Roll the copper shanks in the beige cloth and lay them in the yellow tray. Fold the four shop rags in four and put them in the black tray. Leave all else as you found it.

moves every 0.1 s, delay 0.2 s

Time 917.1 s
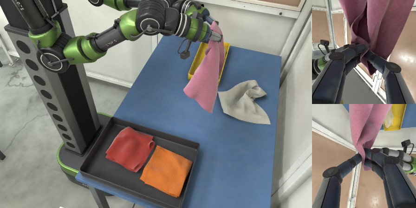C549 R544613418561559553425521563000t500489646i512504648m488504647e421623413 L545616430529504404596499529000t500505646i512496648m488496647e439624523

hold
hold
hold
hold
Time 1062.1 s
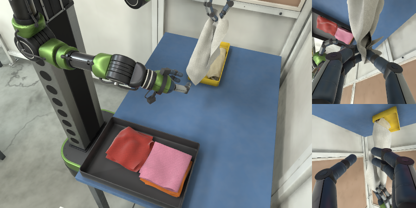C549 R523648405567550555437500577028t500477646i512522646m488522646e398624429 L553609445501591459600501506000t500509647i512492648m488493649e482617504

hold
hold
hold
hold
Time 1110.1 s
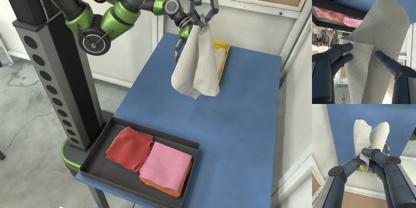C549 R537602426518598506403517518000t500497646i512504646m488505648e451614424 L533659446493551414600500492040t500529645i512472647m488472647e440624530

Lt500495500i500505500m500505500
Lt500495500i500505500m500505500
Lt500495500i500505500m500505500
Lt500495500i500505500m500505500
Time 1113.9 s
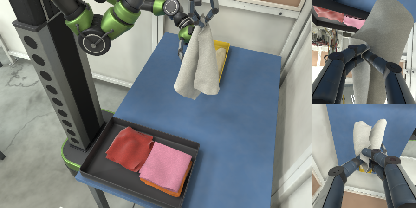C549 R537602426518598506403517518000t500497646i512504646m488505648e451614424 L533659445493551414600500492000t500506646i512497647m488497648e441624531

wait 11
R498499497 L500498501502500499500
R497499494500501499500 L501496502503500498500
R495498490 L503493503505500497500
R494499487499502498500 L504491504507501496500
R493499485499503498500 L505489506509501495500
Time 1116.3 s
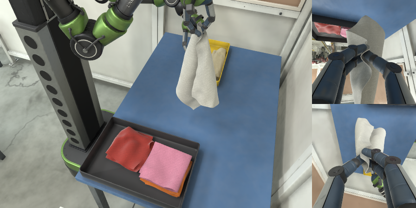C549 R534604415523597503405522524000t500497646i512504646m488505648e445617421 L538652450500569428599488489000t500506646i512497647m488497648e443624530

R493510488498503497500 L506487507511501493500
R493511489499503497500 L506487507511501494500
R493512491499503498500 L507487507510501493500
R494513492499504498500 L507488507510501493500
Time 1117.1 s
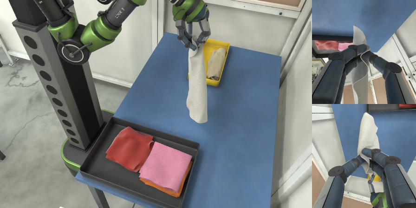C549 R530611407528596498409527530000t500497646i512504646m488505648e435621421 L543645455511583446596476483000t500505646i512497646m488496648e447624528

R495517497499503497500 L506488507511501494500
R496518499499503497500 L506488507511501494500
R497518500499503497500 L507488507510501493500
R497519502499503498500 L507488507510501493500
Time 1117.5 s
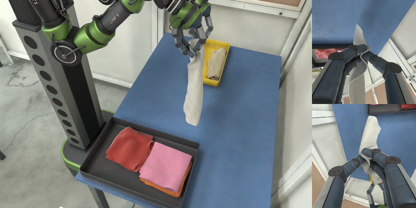C549 R529616406531595495411531532000t500497646i512504646m488505648e428622422 L545641457517588456594472479000t500505645i512497646m488496648e449624527

R497519503498503498500 L506488507511501493500
R498520505498503498500 L506488507511501493500
R498520506498503497500 L506488507511501493500
R499519507499503497500 L506489507510500494500
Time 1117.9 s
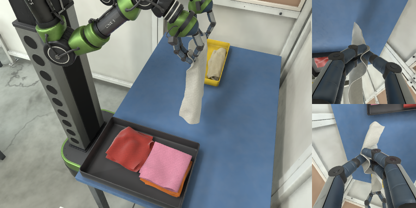C549 R528623406533594493412534535000t500497646i512504646m488505648e422623423 L548637460523591467591467475000t500505645i512497646m488496648e451625526

R499517507499503497500 L505490506509500494500
R500514507 L504491505507500495500
R500511505499502499500 L503493504506501496500
R499506504
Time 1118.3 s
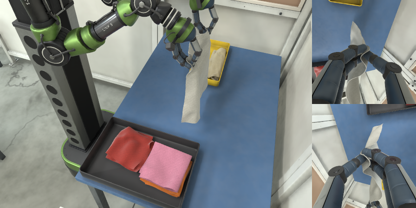C549 R528629408536593490415537537000t500497646i512504646m488505648e417624423 L550634462530593477588464470000t500505645i512498646m488496648e453624524

R499503502
hold
hold
hold
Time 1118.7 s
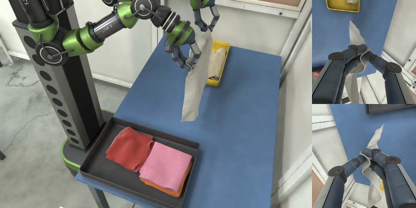C549 R529632409536593489416537538000t500497646i512504646m488505648e415624424 L552632463533593482587463468000t500505645i512498646m488496648e454624524

hold
hold
hold
hold
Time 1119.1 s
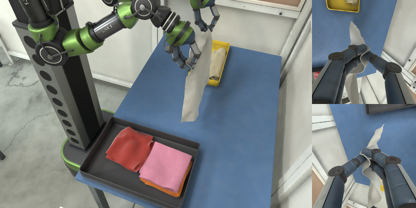C549 R529632409536593489416538538000t500497646i512504646m488505648e415624424 L552632463533593482587463467000t500505645i512498646m488496648e454624524

hold
hold
hold
hold
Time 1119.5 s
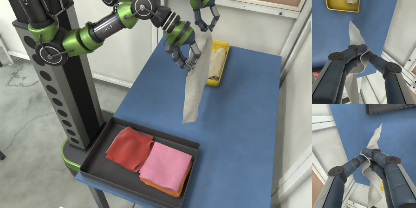C549 R529632409536593489416537538000t500497646i512504646m488505648e415624424 L552632463533593482587463467000t500505645i512498646m488496648e454624524

hold
hold
hold
hold
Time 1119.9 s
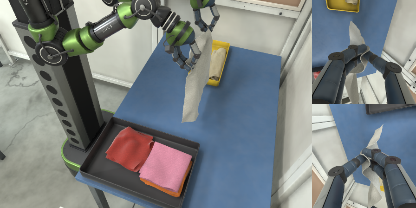C549 R529632409536593489416537538000t500497646i512504646m488505648e415624424 L552632463533593482587463467000t500505645i512498646m488496648e454624524

hold
hold
hold
hold
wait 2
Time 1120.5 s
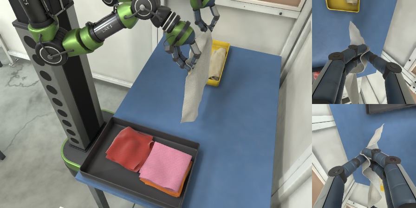C549 R529632409536593489416537538000t500497646i512504646m488505648e415624424 L552632463533593482587463467000t500505645i512498646m488496648e454624524

hold
hold
hold
hold
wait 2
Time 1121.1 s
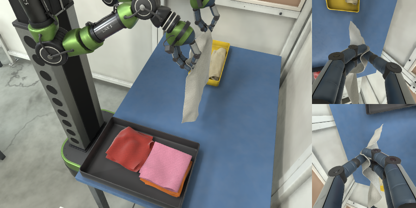C549 R529632409536593489416537538000t500497646i512504646m488505648e415624424 L552632463533593482587463467000t500505645i512498646m488496648e454624524

hold
R499499500499501500500 L499499501501499500500
R499499499498502501500 L499499501502498499500
R498499499496502501500 L500499501504497498500
R498499498495503502500 L500499502506496498500
R497499497494504503500 L500500502507495498500
R498499497493504503500 L499500502507494498500
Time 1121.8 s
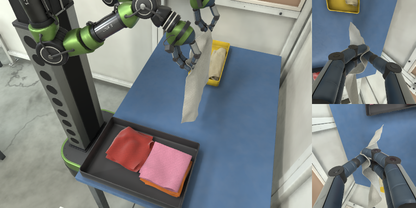C549 R528632409535593487416538539000t500497646i512504646m488505648e416624424 L552632463534593484587463468000t500505645i512498646m488496648e454624523

R498499497493504503500 L499500502507494497500
R498500497493504503500 L500499502507495497500
R497500498494503503500 L500499502507495498500
R497500498495503502500 L500498501506496498500
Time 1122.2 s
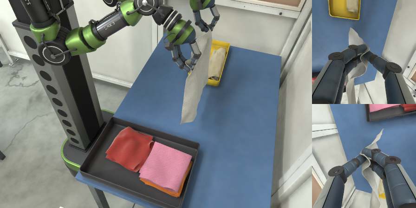C549 R528632407532592479416538540000t500497646i512504646m488505648e417624424 L552632464537593493588463471000t500505645i512498646m488497648e455624522

hold
R499499499498501501500
R499499500
hold
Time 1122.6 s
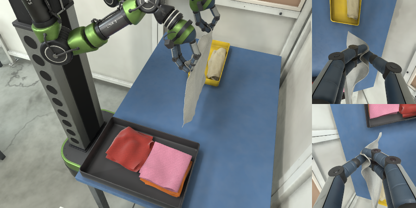C549 R527632406528592472417538540000t500497646i512504646m488505648e418624425 L552632464539592502588463472000t500505645i512498646m488496648e457624521

hold
hold
hold
R499499501
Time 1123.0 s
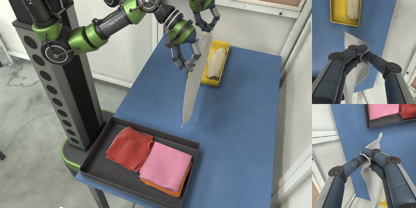C549 R527632406528592472416538540000t500497646i512504646m488505648e419624425 L552632465540592502588463472000t500505645i512498646m488496648e457624521

hold
hold
hold
hold
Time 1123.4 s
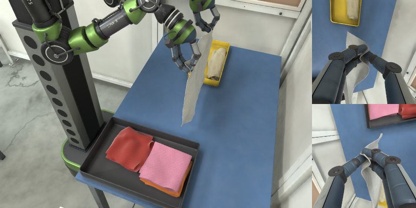C549 R528632406528592472416538540000t500497646i512504646m488505648e419624425 L552632465540592502588463472000t500505645i512498646m488496648e457624521

hold
hold
hold
hold
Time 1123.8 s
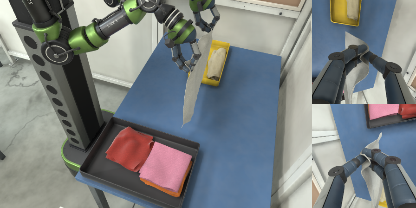C549 R528632406528592472416538540000t500497646i512504646m488505648e419624425 L552632465540592502588463472000t500505645i512498646m488496648e457624521

hold
hold
hold
hold
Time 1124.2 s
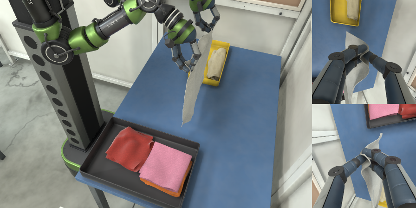C549 R528632406528592472416538540000t500497646i512504646m488505648e419624425 L552632465540592502588463472000t500505645i512498646m488496648e457624521

hold
hold
hold
hold
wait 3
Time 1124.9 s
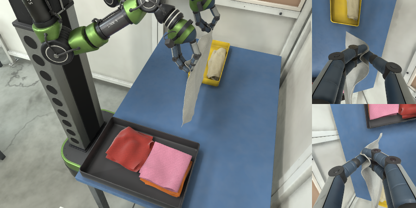C549 R528632406528592472416538540000t500497646i512504646m488505648e419624425 L552632465540592502588463472000t500505645i512498646m488496648e457624521

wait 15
R499505501 L498505501500499500500
R498511501499501500500 L498511501501499500500
R497518501498502501500 L497518501501498500500
R495524501 L495523502502498499500
R494526502498502501500 L493527502502498499500
R491528503498502501500 L492527503502498499500
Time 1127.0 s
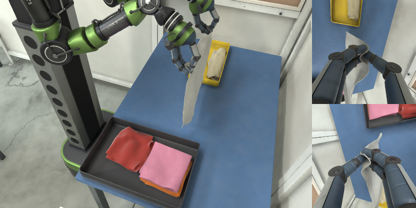C549 R527635407527592471417538540000t500497646i512504646m488505648e418624425 L552635465539592503589463473000t500505645i512498646m488496648e456624521

R490526504498502501500 L490527504501498500500
R488526505498502501500 L488525505501498500500
R486524505499501501500 L486524506
R484523506500500502500 L484523506501499501500
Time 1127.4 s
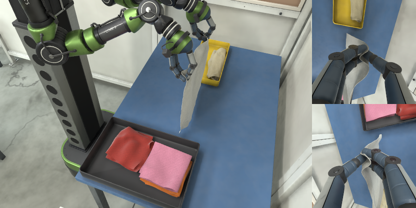C549 R525644407525591468417537541000t500497646i512504646m488505648e414624425 L550644466540591506589463474000t500505645i512498646m488496648e453624524

R482521507 L482522507
R480521508501500502500 L480521508500500502500
R478520509 L478520509500500502500
R477519509501500502500 L477519510500500502500
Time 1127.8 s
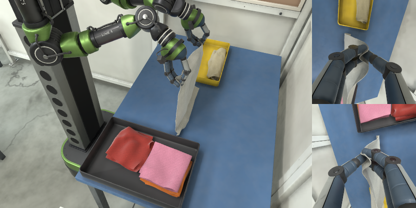C549 R521652409523592467417536542000t500497646i512504646m488505648e409625424 L546652467539592507590464475000t500505645i512498646m488496648e449624528

R476518510 L476518510501500502500
R476517511501500502500 L475518511501500502500
R475517510 L475517510501500502500
R475517510501500502500 L475517510
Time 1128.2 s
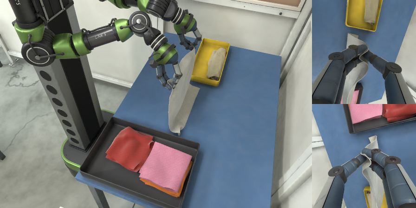C549 R514658412522592468416534542000t500497646i512504646m488505648e402624423 L539658470537593508591466475000t500505645i512498646m488496648e444624534

R475517510 L475517511500500502500
R475517510501500502500 L475517511500500502500
R474516511501500502500 L475516511501500503500
R474516511501501503500 L475516511501500503500
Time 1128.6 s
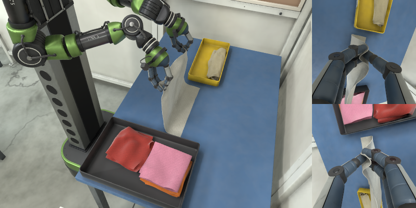C549 R506664415520593469415532542000t500497646i512504646m488505648e396624421 L531664474535593508591468475000t500505645i512498646m488496648e440623540

R474515511502500503500 L474515510501500503500
R474516510502500504500 L474515511501500504500
R474515510502500504500 L474515511501500504500
R474515510502500504500 L474515511501500504500
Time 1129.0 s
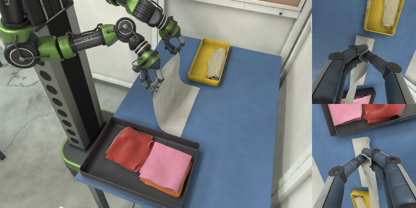C549 R498670419517594470415529543000t500497646i512504646m488505648e390623419 L523670477533594509592471475000t500505645i512498646m488496648e436621546

R474514511502500504500 L474515511501500504500
R474514511502500504500 L474515511501500504500
R474514511 L474514511501500504500
R474514511502500503500 L474514511501500504500
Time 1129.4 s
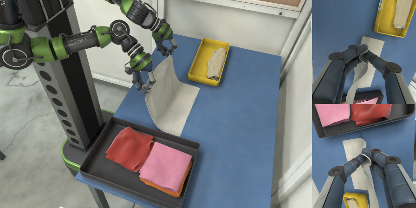C549 R489675422513595472413525543000t500497646i512504646m488505648e386621416 L514675481529595510593475474000t500505645i512498646m488496648e434619551

R474515511502500504500 L474514511501500504500
R475514511502500504500 L475514511501500504500
R478512509 L478512509501500503500
R482509507501500503500 L483510508501500503500
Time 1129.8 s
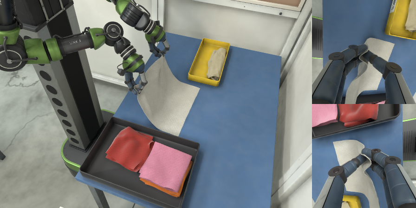C549 R481679426510596474413521544000t500497646i512504646m488505648e382620412 L506679484524596511594479474000t500505645i512498646m488496648e434617557

R489506504 L489506504
hold
hold
hold
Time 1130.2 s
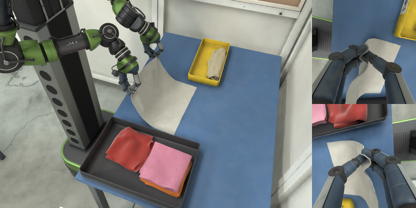C549 R475683429507597475412518544000t500497646i512504646m488505648e381619409 L500683487521597512595482474000t500505645i512498646m488496648e434616561

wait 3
L500500500
hold
hold
R503501498501500501500 L504501498500501501500
R508502496502501503500 L509502496500501503500
R514503493503501505500 L516503493501502506500
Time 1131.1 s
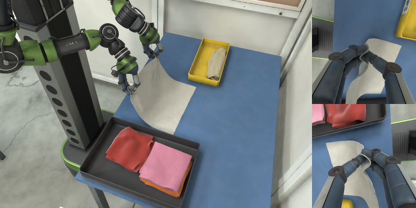C549 R474683429506597476412517544000t500497646i512504646m488505648e381619409 L499683487521597512595483474000t500505645i512498646m488496648e434616561

R520504491504501507500 L522504490502502509500
R523506489505501508500 L526505488502503510500
R525507488506501509500 L527506488502503510500
R524507487506501509500 L527507488502503510500
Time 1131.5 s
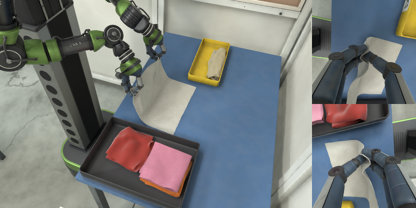C549 R478684427501598478412511545000t500497646i512504646m488505648e383621413 L503684485516598513595488472000t500505645i512498646m488497648e433618555

R524507488506500509500 L526508488502502510500
R523508489505500509500 L525508488502502511500
R522510489505500510500 L525509488503501511500
R522511489505500510500 L525510489503501511500
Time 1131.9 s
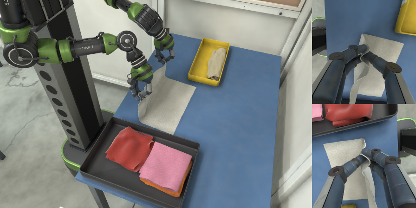C549 R486687423491598485412499547000t500497646i512504646m488505648e392623420 L512687481505599515595500469000t500505645i512498646m488497648e436622543

R522511489505500510500 L524511489503500510500
R522512489505500509500 L523512489503500510500
R521513490505500509500 L522513489504500510500t500478487
R520515490505500509500 L522515489503500509500
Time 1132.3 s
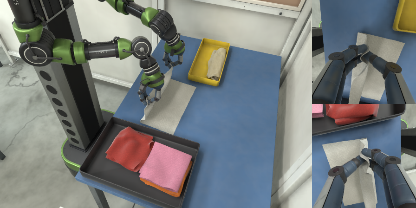C549 R493690420480598491412486546000t500497646i512504646m488505648e403624423 L520690478492598519594513468000t500505645i512498646m488497648e445624531

R520517490504500508500 L521516490503500509500
R520518490504500507500 L521518490503500508500
R519519491504500507500 L521519491503500508500
R519520491504500507500 L520521491502500508500
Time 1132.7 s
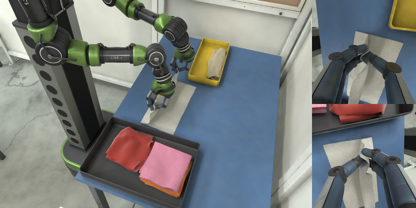C549 R500695416470595496414475545000t500497646i512504646m488505648e416624424 L527695474481596523592525469000t500505645i512498646m488497648e456624522

R518522492503500507500 L519522491502500508500
R517523492503500507500 L517523492502500507500
R515524493503500506500 L516523492502500507500
R514524493503500505500 L514524493502500506500
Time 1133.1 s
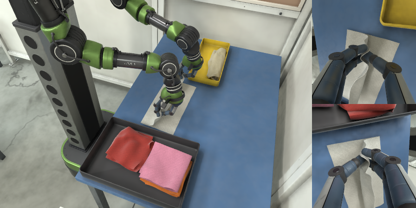C549 R506702413462592501417465544000t500497646i512504646m488505648e429622423 L534702471472593526589535470000t500505645i512498646m488497648e467622513

R512524494503500505500 L513524494502500505500
R510521495503500504500 L510522495501500504500
R507517496502500503500 L507517496501500503500
R503510498 L504510498
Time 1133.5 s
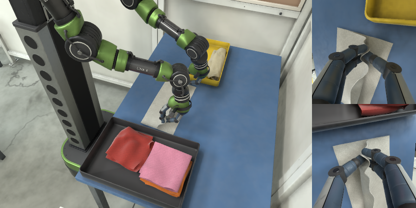C549 R511710411455589504420458542000t500497646i512504646m488505648e443618422 L539710468465589528586542471000t500505645i512498646m488497648e479618505

hold
hold
hold
hold
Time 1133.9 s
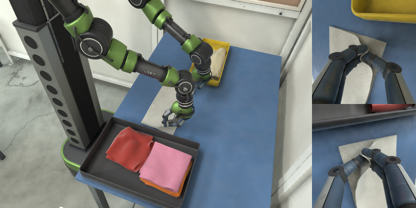C549 R513715410452588505421455542000t500497646i512504646m488505648e451614421 L541715467462588529585545472000t500505645i512498646m488497648e486614500

hold
Rt500523486i500484492m500480489
Rt500515490i500490494m500487492 Lt500486492i500509495m500513493
R500499500t500499497i500502499m500501497 Lt500500497i500497498m500499497
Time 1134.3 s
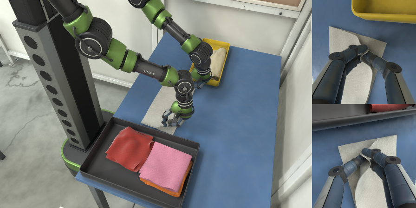C549 R513715410453588505421455542000t500497646i512504646m488505648e451614421 L541715467463588529585545472000t500505645i512498646m488497648e486614500

Rt500488499i500510500m500510499 Lt500510500i500488500m500489499
R499499500t500487501i500512502m500511500 Lt500512501i500487501m500488500
Rt500487501i500511501m500511500 Lt500512502i500487501m500488500
Rt500495501i500505501m500504501 Lt500505501i500495501m500495500
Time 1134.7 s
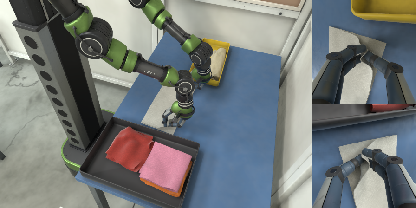C549 R513715410453588505421455542000t500493644i512507645m488507646e451614420 L541715467463588529585545472000t500507644i512494645m488494646e486614500

Rt500499500i500501500m500501500 Lt500501500m500499500
Lt500499500i500501500
Rt500501500
hold
R500499500
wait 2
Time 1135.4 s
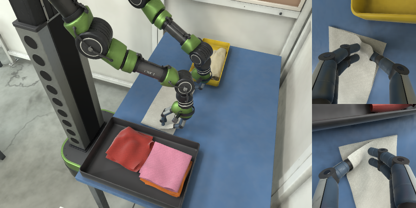C549 R513715410453588505421455542015t500483646i512516647m488516646e451614420 L541715467463588529585545472015t500517646i512484646m488484646e486614500

hold
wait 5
L498499501
hold
hold
